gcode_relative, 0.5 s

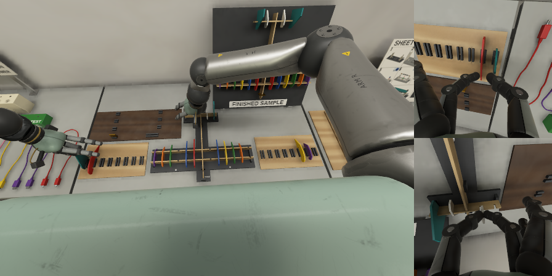R 555 36 75, 33 13 -93, -5 99 12, 0, tips 0 -8 144, 23 78 145, 0 7 146, -23 78 145. L 374 503 95, 0 -14 -99, 0 99 -14, 11, tips 0 15 145, 23 -103 129, 0 -14 146, -23 -102 129. Base. Camera 117 1 683, 45 -3 -89, -6 -100 0

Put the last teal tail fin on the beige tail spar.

T1 G91 G1 X-0.1 Y0.4 Z-0.9
T2 G91 G1 X0.6 Y19.7 Z-2.6 A0.0 B0.0 C0.0 S10.8
